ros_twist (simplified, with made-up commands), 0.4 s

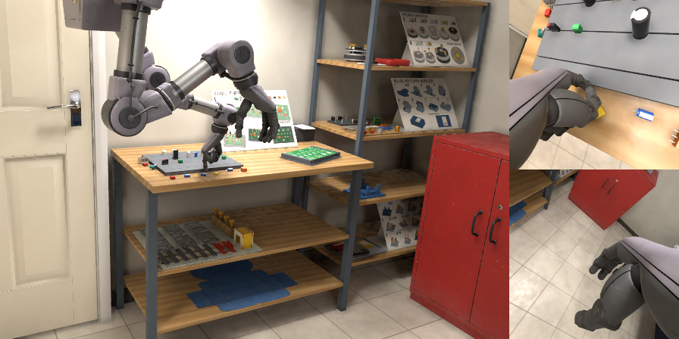R 313 -288 283, -21 -5 -98, 98 0 -21, 60, tips 15 9 125, 24 84 126, 5 84 125, -14 85 122, -36 84 110. L 491 252 37, 32 -27 -91, 70 -58 42, 0, tips 33 -79 94, 26 -109 122, 5 -40 64, -11 -37 59, -27 -36 54. Base. Camera -358 -1441 564, 49 83 -27, 87 -50 6

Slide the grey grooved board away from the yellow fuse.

right_twist: {linear: {x: 0.000, y: 0.000, z: 0.000}, angular: {x: 0.00, y: 0.00, z: 0.00}}
right_gripper: {position: 0.060}
right_thumb: {thumb_x: 0.000, thumb_y: 0.000, thumb_z: 0.000}
right_index: {index_x: 0.000, index_y: 0.000, index_z: 0.000}
right_middle: {middle_x: 0.000, middle_y: 0.000, middle_z: 0.000}
right_ring: {ring_x: 0.000, ring_y: 0.000, ring_z: 0.000}
right_little: {little_x: 0.000, little_y: 0.000, little_z: 0.000}
left_twist: {linear: {x: 0.010, y: 0.037, z: 0.000}, angular: {x: 0.00, y: 0.00, z: -0.02}}
left_gripper: {position: 0.000}
left_thumb: {thumb_x: 0.000, thumb_y: 0.000, thumb_z: 0.000}
left_index: {index_x: 0.000, index_y: 0.000, index_z: 0.000}
left_middle: {middle_x: 0.000, middle_y: 0.000, middle_z: 0.000}
left_ring: {ring_x: 0.000, ring_y: 0.000, ring_z: 0.000}
left_little: {little_x: 0.000, little_y: 0.000, little_z: 0.000}
cmd_vel: {linear: {x: 0.000, y: 0.000}, angular: {z: 0.000}}
